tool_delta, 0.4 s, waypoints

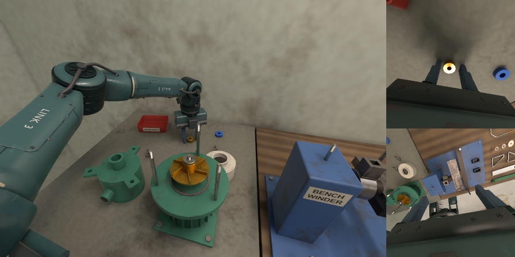R 329 37 206, 0 100 0, 93 0 -36, 110. L -9 406 521, 1 100 1, 97 -1 25, 42. Base. Head 21 34. Camera 418, 0 57 82, 100 0 0

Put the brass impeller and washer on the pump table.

R500499500 L483494405500500503501 B500500500
